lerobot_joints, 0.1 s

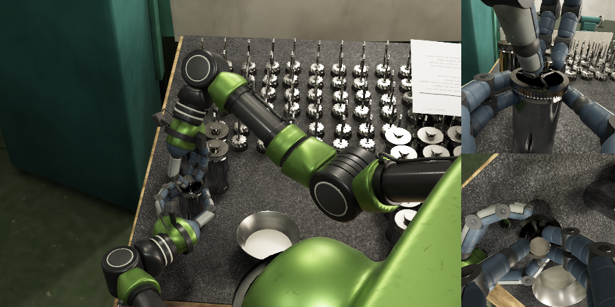R joints -7 46 62 42 -109 97, 696 -78 137, 0 0 -100, 24 -97 0, 13, tips 0 -16 145, 12 13 146, -12 15 147. L joints -8 26 54 91 -83 -10, 691 -74 98, 63 -78 -1, -78 -63 0, 45, tips 0 31 145, 12 -33 146, -12 -30 146. Torso joints 580. Camera -161 511 1157, 57 -46 -68, -64 -77 -1
{"right_j1.pos": -6.7, "right_j2.pos": 46.4, "right_j3.pos": 62.4, "right_j4.pos": 42.3, "right_j5.pos": -108.8, "right_j6.pos": 96.9, "right_grip.pos": 10, "right_thumb_x.pos": 0.0, "right_thumb_y.pos": -16.1, "right_thumb_z.pos": 144.7, "right_index_x.pos": 11.5, "right_index_y.pos": 12.9, "right_index_z.pos": 146.4, "right_middle_x.pos": -11.5, "right_middle_y.pos": 14.5, "right_middle_z.pos": 146.9, "left_j1.pos": -8.4, "left_j2.pos": 26.0, "left_j3.pos": 54.2, "left_j4.pos": 90.6, "left_j5.pos": -82.7, "left_j6.pos": -9.5, "left_grip.pos": 36, "left_thumb_x.pos": 0.0, "left_thumb_y.pos": 30.8, "left_thumb_z.pos": 144.8, "left_index_x.pos": 11.5, "left_index_y.pos": -32.5, "left_index_z.pos": 146.4, "left_middle_x.pos": -11.5, "left_middle_y.pos": -30.2, "left_middle_z.pos": 145.8, "t1.pos": 580.1}

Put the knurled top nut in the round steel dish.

{"right_j1.pos": -6.6, "right_j2.pos": 47.0, "right_j3.pos": 61.8, "right_j4.pos": 42.6, "right_j5.pos": -110.0, "right_j6.pos": 95.6, "right_grip.pos": 0, "right_thumb_x.pos": 0.0, "right_thumb_y.pos": -8.2, "right_thumb_z.pos": 141.7, "right_index_x.pos": 11.5, "right_index_y.pos": 7.0, "right_index_z.pos": 143.9, "right_middle_x.pos": -11.5, "right_middle_y.pos": 6.5, "right_middle_z.pos": 143.9, "left_j1.pos": -8.5, "left_j2.pos": 26.1, "left_j3.pos": 53.6, "left_j4.pos": 90.6, "left_j5.pos": -82.5, "left_j6.pos": -9.6, "left_grip.pos": 24, "left_thumb_x.pos": 0.0, "left_thumb_y.pos": 5.3, "left_thumb_z.pos": 137.4, "left_index_x.pos": 11.5, "left_index_y.pos": -9.9, "left_index_z.pos": 141.0, "left_middle_x.pos": -11.5, "left_middle_y.pos": -7.8, "left_middle_z.pos": 139.0, "t1.pos": 579.9}
